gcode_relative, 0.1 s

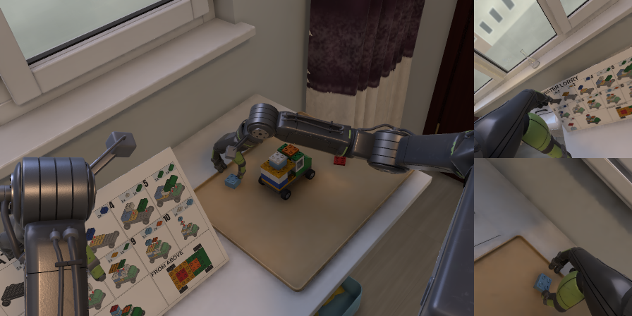R 623 -244 53, -1 1 -100, 100 -6 -1, 42, tips 15 19 124, 24 76 125, 6 76 125, -10 40 66, -21 39 60. L 533 250 365, 0 0 -100, -100 0 0, 96, tips 15 12 123, 21 -106 124, 4 -106 125, -13 -107 122, -28 -104 102. Base. Camera 116 385 835, 45 -59 -67, -84 -53 -9

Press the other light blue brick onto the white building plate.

T1 G91 G1 X0.0 Y0.0 Z0.0 A0.0 B0.0 C0.0 S45.2
